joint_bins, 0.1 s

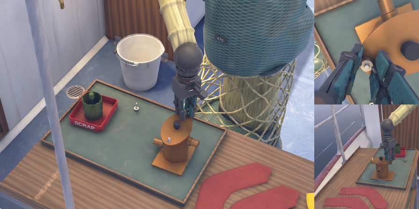R joints 140 -1 49 94 147 61 172, 660 186 1011, 0 1 -100, 92 -39 0, 23. Torso joints 516. Camera 1635 904 2259, -53 -46 -71, -66 75 1

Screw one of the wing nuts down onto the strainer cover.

128 128 128 128 128 128 128 99 128
